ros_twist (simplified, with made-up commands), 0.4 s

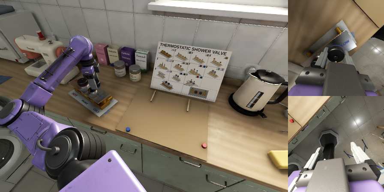R 353 -234 268, 0 0 -100, 0 -100 0, 94. L 274 636 150, 0 -1 -100, -61 -79 0, 50. Base. Head 47 46. Camera 105 60 604, 47 51 -72, 74 -68 0

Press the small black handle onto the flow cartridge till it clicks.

right_twist: {linear: {x: 0.000, y: 0.000, z: 0.000}, angular: {x: 0.00, y: 0.00, z: 0.00}}
right_gripper: {position: 0.094}
left_twist: {linear: {x: -0.022, y: 0.037, z: -0.028}, angular: {x: 0.00, y: 0.00, z: 0.00}}
left_gripper: {position: 0.039}
cmd_vel: {linear: {x: 0.000, y: 0.000}, angular: {z: 0.000}}
head: {pan: 0.00, tilt: 0.00}
